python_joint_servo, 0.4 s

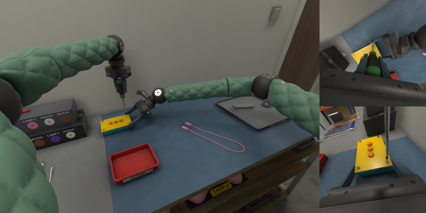R joints 92 35 -99 87 -38 34 -60, 912 23 32, 14 87 -47, 99 -16 0, 100. L joints 111 16 -106 65 112 -90 -4, 953 22 187, 0 1 -100, -77 -64 0, 29. Torso joints 457. Base. Camera 267 210 487, 74 -44 -51, -53 -85 -4
right.servo_j([1.598, 0.607, -1.733, 1.510, -0.663, 0.588, -1.050])
right.gripper.move(0.100)
left.servo_j([1.946, 0.278, -1.852, 1.130, 1.957, -1.569, -0.074])
left.gripper.move(0.029)
torso.move(0.457)
base.move(0.000, 0.000, 0.000)

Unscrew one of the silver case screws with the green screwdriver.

right.servo_j([1.596, 0.607, -1.730, 1.510, -0.661, 0.587, -1.052])
right.gripper.move(0.088)
left.servo_j([1.907, 0.287, -1.773, 1.131, 1.892, -1.608, -0.978])
left.gripper.move(0.011)
